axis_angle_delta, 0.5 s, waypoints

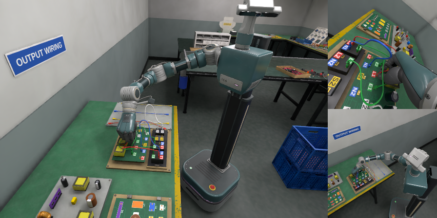R 662 -73 859, -4 14 -99, 74 67 6, 0, tips 15 40 125, 16 55 127, 6 46 63, -10 43 56, -22 42 51. Base. Camera 942 457 1425, -55 -64 -54, -78 63 5

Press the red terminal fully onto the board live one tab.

position: 0.0 0.0 0.2; gripper: 0.0; thumb: 0.1 0.5 -0.2; index: 0.1 -0.6 -0.3; middle: 0.0 -0.1 0.5; ring: 0.0 -0.2 0.3; little: 0.1 -0.2 0.3
base: 0.0 0.0 0.0
